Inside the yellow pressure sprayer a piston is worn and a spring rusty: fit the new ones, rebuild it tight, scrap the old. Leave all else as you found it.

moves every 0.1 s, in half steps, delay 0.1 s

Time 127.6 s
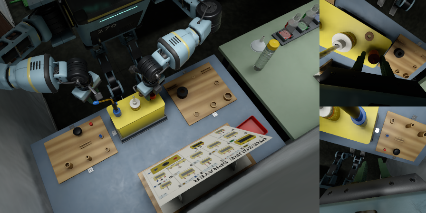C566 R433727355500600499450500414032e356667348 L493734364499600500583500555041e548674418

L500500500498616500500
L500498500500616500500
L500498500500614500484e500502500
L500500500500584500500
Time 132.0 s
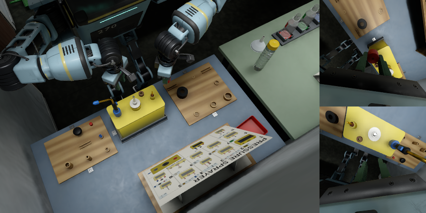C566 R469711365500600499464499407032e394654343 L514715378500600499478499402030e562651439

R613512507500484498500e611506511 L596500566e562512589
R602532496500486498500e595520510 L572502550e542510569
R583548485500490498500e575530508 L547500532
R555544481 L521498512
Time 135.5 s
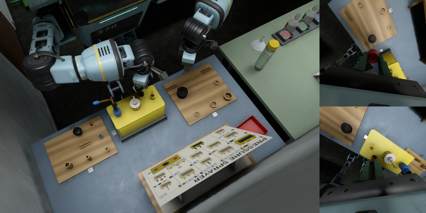C566 R485715366501600500474500403012e409656344 L531715390500600500478500402030e572653455

R482562503
R496570500
R502562500
R500546502
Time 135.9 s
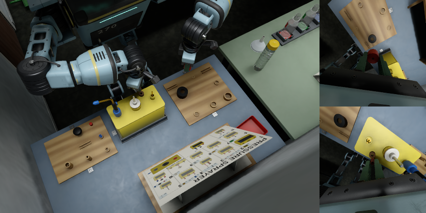C566 R481727367500600500474500403012e408662342 L531715390500600500478500402030e572653455

R500528502
R500512500
hold
hold
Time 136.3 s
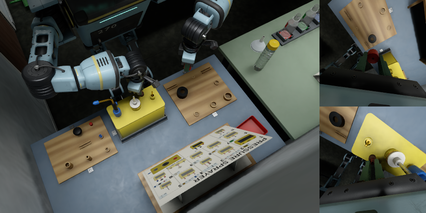C566 R481732367501600500474500403012e409665342 L531715390500600500478500402030e572653455

R500502500500500502520
hold
hold
hold
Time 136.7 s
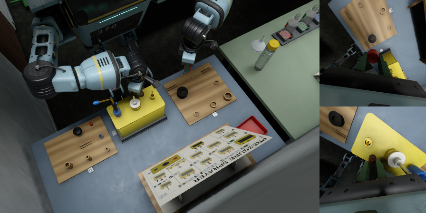C566 R481733367500600500474500403032e409665342 L531715390500600500478500402030e572653455

R500490500e496486502
R500464498
R500434498
R496406498
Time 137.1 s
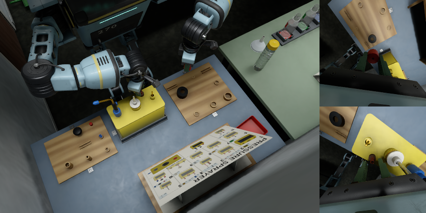C566 R481727367500600500474500403032e408660343 L531715390500600500478500402030e572653455

R480404498500504500500
R445430494500510500500e438464503
R411466487500516500500e405480498
R388496481500520500500e385500497
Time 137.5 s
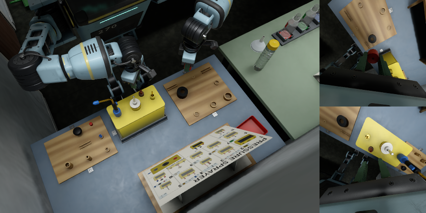C566 R473710366500600500469500405032e396653344 L531715390500600500478500402030e572653455

R380520478500522500500e378520500
R383540472500520502500e376534504
R391558467502516502500e385544512
R399572462502514502500
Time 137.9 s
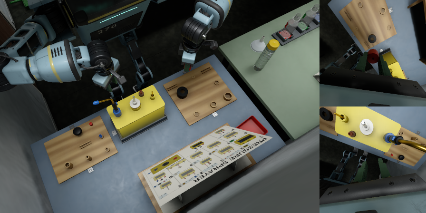C566 R448716360500600500455500411032e369660345 L531715390500600500478500402030e572653455

R406578460500514500500
R412582457500516500500
R420586452500518500500
R429592448498520500500
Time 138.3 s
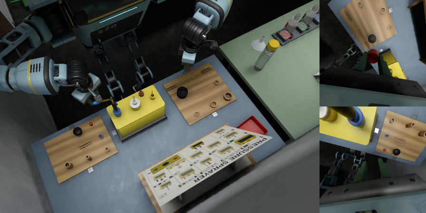C566 R428733351500600501445501416032e349673351 L531715390500600500478500402030e572653455

R453598444498518500500
R487604439500512502500e507526491
R517602436500508502500e544518470
R539596441498504500500e567520460
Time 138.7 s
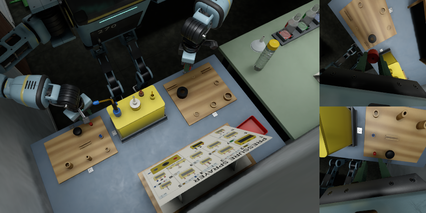C566 R420755339500600501436500423032e349680350 L531715390500600500478500402030e572653455

R546582450
R537556465
R524532480
hold
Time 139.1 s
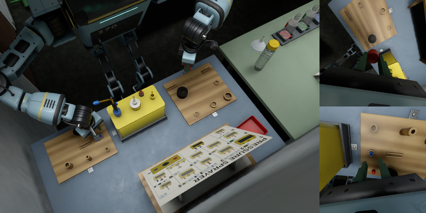C566 R428770329500600500436500423032e360684345 L531715389500600500478500402030e572653455

R504502498
hold
hold
hold
R504514500
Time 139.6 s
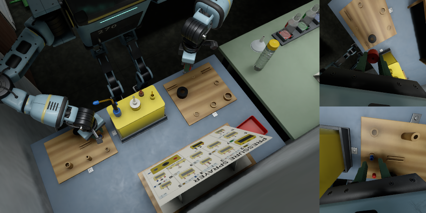C566 R429771329500600500436500423032e360685344 L531715390500600500478500402030e572653455

R506528501
R506530500
R504524500
R502514500
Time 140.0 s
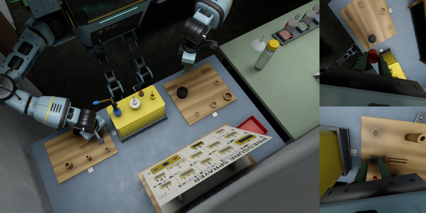C566 R430776329500600500436500423032e362687343 L531715390500600500478500402030e572653455

hold
hold
R500500500500500500477
hold
